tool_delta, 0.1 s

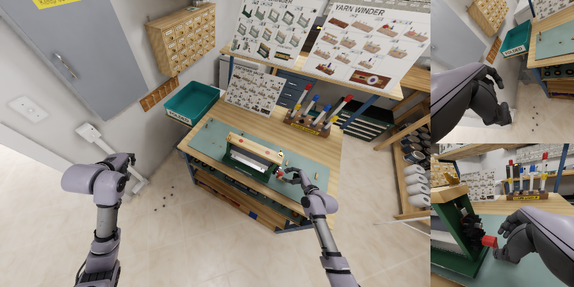R 392 754 314, -56 71 43, 52 -10 85, 32, tips 15 23 124, 23 70 125, 5 70 126, -11 40 66, -27 38 59. L -356 562 256, -3 100 4, 14 4 -99, 17, tips 16 -24 108, 23 -69 110, 5 -44 74, -11 -40 66, -27 -38 60. Base. Head 0 55. Camera 852, 0 82 57, 100 0 0

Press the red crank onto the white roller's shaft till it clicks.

R496499499504519503484t500509500i499491500m500490500r500500500l500500500 L500500500500500500501t500500500i500499500m500500500r500500499l500500500
